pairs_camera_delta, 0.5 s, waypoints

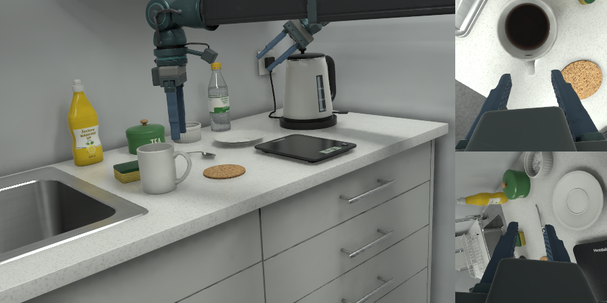R 106 -250 1418, -75 65 12, 66 72 22, 32. L -103 -44 1078, 7 96 26, 12 -26 96, 50. Camera 1267, -8 -96 -26

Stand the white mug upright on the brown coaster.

R: position x=+7 y=+85 z=+23 rotation rx=+0.2 ry=-0.1 rz=+0.0 | L: position x=+6 y=+85 z=+23 rotation rx=+0.1 ry=+0.0 rz=+0.0
